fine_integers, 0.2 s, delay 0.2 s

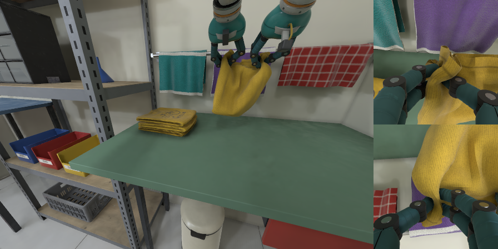R 681 -91 1113, 78 7 -62, -5 100 5, 1, tips 0 -9 144, 12 9 146, -12 8 147. L 689 22 1112, 78 -6 -63, -2 -100 6, 1, tips 0 15 144, 12 -3 147, -12 -4 147. Base. Head 15 22. Camera 198 24 1078, 90 24 -38, 26 -97 0
68137,-9091,111271,-267,22436,787,50,0,-878,14422,1151,944,14606,-1152,819,14675,68855,2164,111185,27774,43,13257,97,0,1452,14428,1151,-334,14680,-1152,-378,14657,0,0,0,2623,3851

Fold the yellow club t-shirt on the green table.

69868,-9032,110122,-288,21282,755,0,0,1150,13310,1151,-656,13862,-1152,-906,13834,70663,2218,110020,26909,115,14853,0,0,-621,13409,1152,1435,13781,-1152,1327,13729,-4,1,0,2618,3856
